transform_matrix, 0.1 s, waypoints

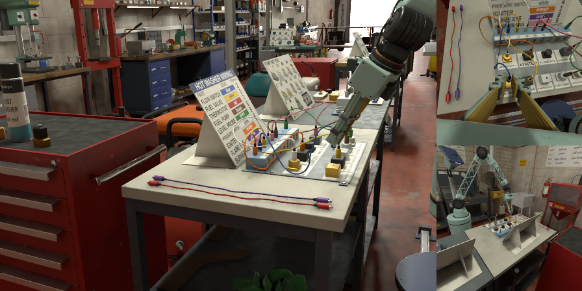R 646 -285 983, -2 -51 -86, -100 4 0, 13. Base. Camera 1791 189 1315, -75 -59 -28, -61 79 -3
matrix: -0.033 -0.999 -0.020 0.646 -0.861 0.038 -0.507 -0.285 0.508 0.000 -0.862 0.983; gripper: 0.013
base: 0.000 0.000 0.000

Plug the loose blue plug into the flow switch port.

matrix: -0.030 -0.999 -0.016 0.645 -0.862 0.034 -0.506 -0.284 0.506 -0.001 -0.863 0.968; gripper: 0.000
